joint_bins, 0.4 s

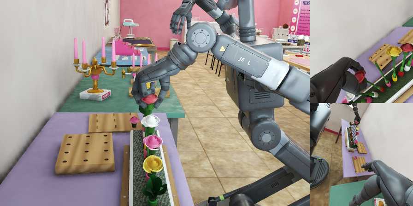R joints 38 111 15 109 146 -89 -27, 289 -328 397, 0 0 -100, 50 86 0, 96, tips 15 -12 123, 21 106 124, 4 106 125, -13 107 122, -28 104 102. L joints 98 99 -63 108 100 -71 9, 418 471 262, 9 -13 -99, -99 6 -10, 17, tips 15 -28 124, 24 -62 126, 6 -59 125, -10 -42 57, -22 -41 52. Torso joints 176. Base. Camera 385 1259 501, 2 -96 -29, -100 -3 3

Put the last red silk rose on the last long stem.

128 128 128 128 128 128 128 255 128 128 128 128 128 128 128 128 128 128 128 128 128 128 128 127 129 126 129 128 131 128 39 127 132 128 128 125 129 128 128 128 128 128 128 128 128 128 128 128 128 128
